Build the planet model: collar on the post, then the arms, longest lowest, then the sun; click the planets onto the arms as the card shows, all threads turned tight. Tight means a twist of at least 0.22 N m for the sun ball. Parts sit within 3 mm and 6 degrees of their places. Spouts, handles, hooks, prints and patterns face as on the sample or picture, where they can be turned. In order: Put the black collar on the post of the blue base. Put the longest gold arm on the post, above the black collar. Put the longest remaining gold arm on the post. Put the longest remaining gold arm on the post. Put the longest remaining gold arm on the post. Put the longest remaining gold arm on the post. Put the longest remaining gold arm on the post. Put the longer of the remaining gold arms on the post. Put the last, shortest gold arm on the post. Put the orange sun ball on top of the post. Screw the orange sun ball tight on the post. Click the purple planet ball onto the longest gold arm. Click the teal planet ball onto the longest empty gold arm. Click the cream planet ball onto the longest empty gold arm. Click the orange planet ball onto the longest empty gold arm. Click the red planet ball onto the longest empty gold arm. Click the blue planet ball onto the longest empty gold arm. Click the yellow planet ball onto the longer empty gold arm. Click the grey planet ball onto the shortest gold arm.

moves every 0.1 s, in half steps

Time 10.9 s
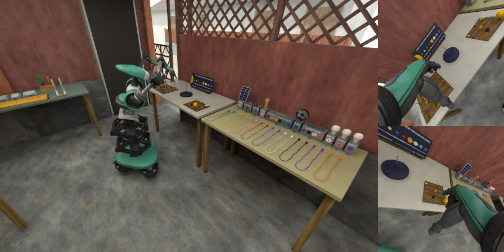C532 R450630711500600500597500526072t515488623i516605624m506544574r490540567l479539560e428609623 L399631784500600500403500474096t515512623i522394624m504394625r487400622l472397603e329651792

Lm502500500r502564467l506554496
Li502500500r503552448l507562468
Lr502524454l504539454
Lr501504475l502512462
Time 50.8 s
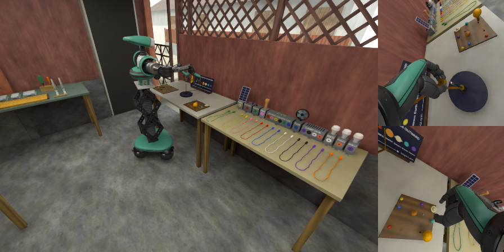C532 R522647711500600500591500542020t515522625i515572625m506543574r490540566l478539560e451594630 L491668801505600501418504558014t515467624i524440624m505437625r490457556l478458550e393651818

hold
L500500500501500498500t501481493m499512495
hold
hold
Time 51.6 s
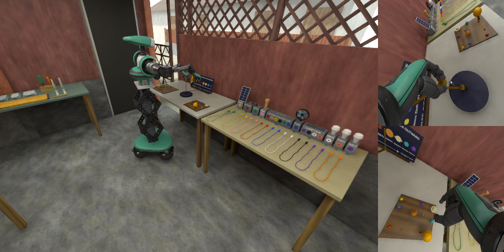C532 R522647711500600500591500542020t515522625i515572625m506543574r490540566l478539560e451594630 L491668801507600503418504558014t514468624i523440624m506436625r490457556l478458550e392651818

L493502489508500496500
L493504489508502496500
L493506489508502496500
L495506493507500495500
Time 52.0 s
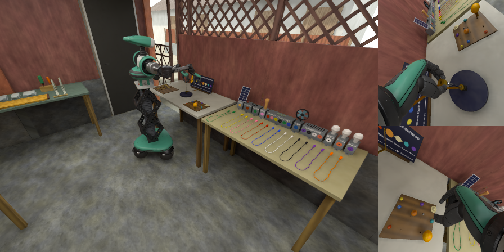C532 R522647711500600500591500542020t515522625i515572625m506543574r490540566l479539560e451594630 L490669799510599508419503558014t514468624i523440624m506436625r490457556l478458550e390653818

L498508496
L498510499
L500512500
L500512500
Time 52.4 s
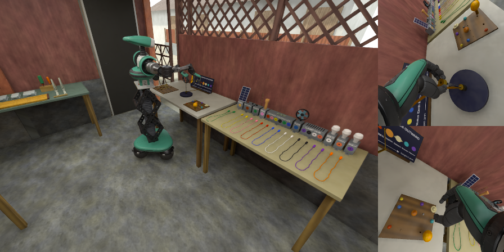C532 R522647711500600500591500542020t515522625i515572625m506543574r490540566l478539560e451594630 L490671799511599510419504558014t514468624i523440624m506436625r490457556l478458550e388654817

L500512500
L498510499
L500512500t502477491i499508497m500514493
L502510501t502479493i499507498
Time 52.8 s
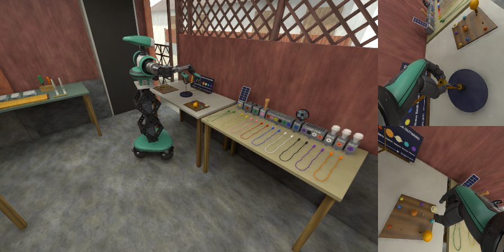C532 R522647711500600500591500542020t515522625i515572625m506543574r490540566l478539560e451594630 L490673799511599510419503558014t514468624i523440624m506436625r490457556l478458550e387654817

Lt502481493i499506498m500513494
Lt502477491i499507497m499514493
Lt501479493i499507498m499513494
Lt501480493i499506498
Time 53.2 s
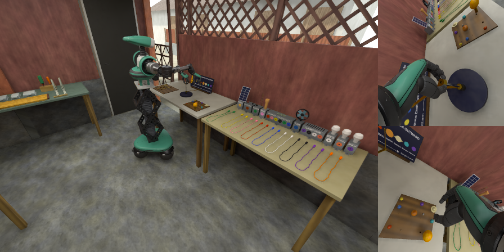C532 R522647711500600500591500542020t515522625i515572625m506543574r490540566l478539560e451594630 L490674799511599510419503558014t515468624i524441624m506437625r490457556l478458550e387654817

L502506501496500505500t501482494i499505499m500512495
L503516503488500511500t501485495i499504499m500511495
L503526505479500516500t500487496i499503499m501510496
L503532505474500520500
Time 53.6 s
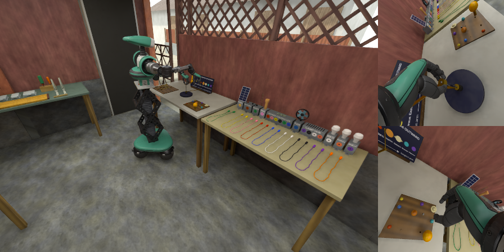C532 R522647711500600500591500542020t515522625i515572625m506543574r490540566l478539560e451594630 L490676799506600504419502558015t515468624i524440625m506437625r490457556l478458550e389653816

L505536507474500523500t500485495i499504498
L503536505473500524500t500488496i499503499m499509496e529480503
L503536505472500521500e528478507
L503540505472500521500t500486496i499504499e529476506
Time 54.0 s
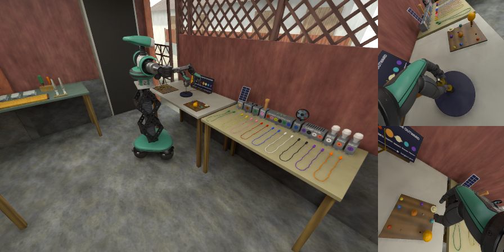C532 R522647711500600500591500542020t515522625i515572625m506543574r490540566l479539560e451594630 L490683799488598482419501558015t515469624i523439625m506437624r490457556l478458550e395650817

L503550505478500518500t500484495m500510496e525480507
L502560504i499505498e515488504
L500560503497498503500t499484495
L499550502
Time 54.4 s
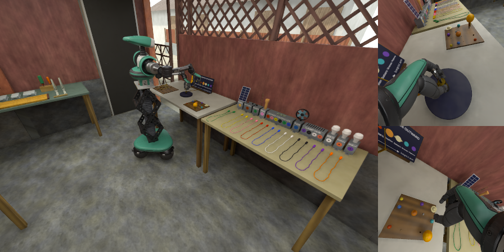C532 R522647711500600500591500542020t515522625i515572625m506543574r490540566l478539560e451594630 L490694799480594472419500558015t516469624i523440624m507437624r490457556l478458550e399647817

L499534502t498487496i499503499m499508497
L499518502500500500500t499485495i499504499
Li499505499m499510496
hold
